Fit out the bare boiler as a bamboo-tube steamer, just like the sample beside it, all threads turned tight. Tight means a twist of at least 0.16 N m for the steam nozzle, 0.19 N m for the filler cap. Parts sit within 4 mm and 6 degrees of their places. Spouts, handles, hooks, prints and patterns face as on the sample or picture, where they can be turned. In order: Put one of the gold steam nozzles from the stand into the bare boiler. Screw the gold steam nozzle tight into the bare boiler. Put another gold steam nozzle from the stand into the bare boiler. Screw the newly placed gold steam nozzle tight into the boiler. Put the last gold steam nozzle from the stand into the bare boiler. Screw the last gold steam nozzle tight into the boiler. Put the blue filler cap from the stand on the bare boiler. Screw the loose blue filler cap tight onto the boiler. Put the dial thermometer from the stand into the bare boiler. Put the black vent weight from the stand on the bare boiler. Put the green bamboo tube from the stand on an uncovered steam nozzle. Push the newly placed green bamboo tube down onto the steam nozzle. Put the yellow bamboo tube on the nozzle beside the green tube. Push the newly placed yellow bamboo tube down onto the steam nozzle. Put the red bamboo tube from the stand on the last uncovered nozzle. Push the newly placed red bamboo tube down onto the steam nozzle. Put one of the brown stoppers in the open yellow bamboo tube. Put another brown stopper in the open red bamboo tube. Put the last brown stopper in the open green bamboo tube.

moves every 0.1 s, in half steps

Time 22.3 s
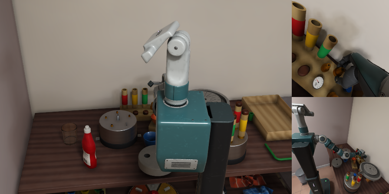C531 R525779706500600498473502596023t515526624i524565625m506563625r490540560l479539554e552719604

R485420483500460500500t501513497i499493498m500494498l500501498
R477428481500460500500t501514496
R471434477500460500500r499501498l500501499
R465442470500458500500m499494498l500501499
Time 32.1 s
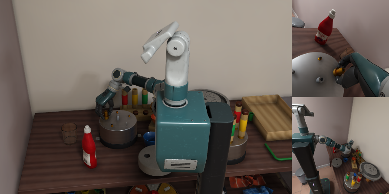C531 R452766647502600498411501455023t512527624i524565625m506564624r490540561l479540555e536712613

R504498498502614502500l500500498e570550451
R502498498500610502500r500501497l500500498e544556448
R502498498500608502500
R502498498500608502500t505516495i498490497l500501498
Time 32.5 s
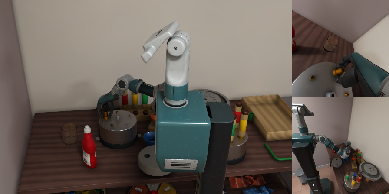C531 R452766647501600498404502529022t514528624i524566626m506564625r491541558l479540553e547722604

R500498498502610500500r499501499e480558459
R500500498500614500500
R500498498502618500500
R500498498502620500500t504517495m500495498r500501499l500501499
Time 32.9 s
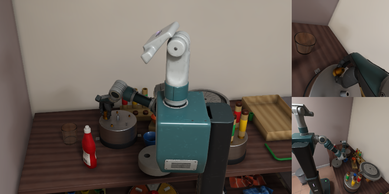C531 R453767647500600498452502587022t515527624i523566625m506563624r490542557l478541551e541733596

R500498498502620498500e393538475
R500500500500620498500
R500500500500614498500
R498498498500602498500t503518495r500501500
